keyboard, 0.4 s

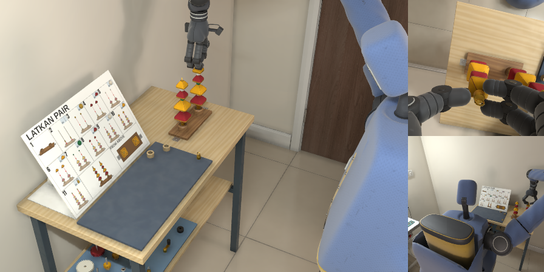R -13 962 1710, 0 100 0, -33 0 -94, 14, tips 0 -18 159, 15 18 160, -15 17 160. Base. Camera 1945, 0 60 80, 100 -1 0

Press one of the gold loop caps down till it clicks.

> x12 thumb 0 5 0 index 0 -7 0 middle 0 -7 0
